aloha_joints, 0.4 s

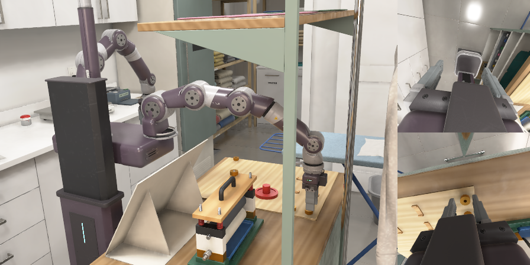R joints 81 73 11 42 1 54 7, 151 -738 48, 1 0 -100, -100 -3 -1, 41. L joints -8 22 27 96 0 36 8, 444 134 178, 0 0 -100, 0 -100 0, 94. Torso joints 772. Base. Camera -1117 -1024 693, 83 47 -28, 48 -88 -5
[-0.136, 0.382, 0.469, 1.671, 0.002, 0.621, 0.135, 1.00, 1.412, 1.282, 0.184, 0.728, 0.015, 0.943, 0.125, 0.43, 0.772, 0.000, 0.000, 0.000]

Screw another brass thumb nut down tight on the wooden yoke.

[-0.136, 0.382, 0.469, 1.671, 0.002, 0.621, 0.135, 1.00, 1.412, 1.265, 0.203, 0.751, 0.015, 0.917, 0.126, 0.43, 0.772, 0.000, 0.000, 0.000]
